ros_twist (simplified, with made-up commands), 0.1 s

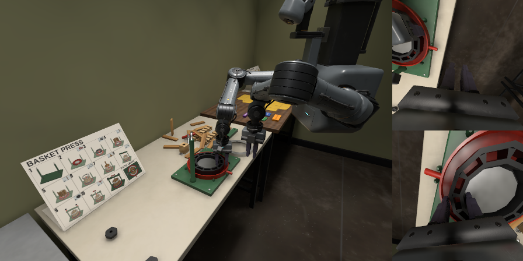R 456 26 49, 0 1 -100, 100 0 0, 39. L 330 130 173, 0 0 -100, -92 40 0, 18. Base. Camera 516 904 664, 7 -90 -44, -100 -7 -2

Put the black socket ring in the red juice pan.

right_twist: {linear: {x: 0.001, y: -0.002, z: 0.091}, angular: {x: 0.00, y: 0.00, z: 0.00}}
right_gripper: {position: 0.046}
left_twist: {linear: {x: 0.000, y: 0.000, z: 0.000}, angular: {x: 0.00, y: 0.00, z: 0.00}}
left_gripper: {position: 0.018}
cmd_vel: {linear: {x: 0.000, y: 0.000}, angular: {z: 0.00}}
